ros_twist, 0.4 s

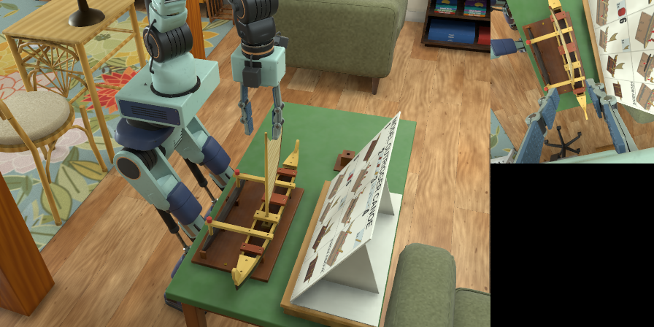R 411 -297 360, 1 0 -100, 100 -1 1, 51. Base. Camera 720 -1133 1001, -30 71 -64, 94 35 -6

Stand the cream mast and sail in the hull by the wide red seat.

twist: {linear: {x: -0.068, y: 0.053, z: 0.105}, angular: {x: 0.00, y: 0.00, z: 0.00}}
gripper: {position: 0.060}
cmd_vel: {linear: {x: 0.000, y: 0.000}, angular: {z: 0.000}}
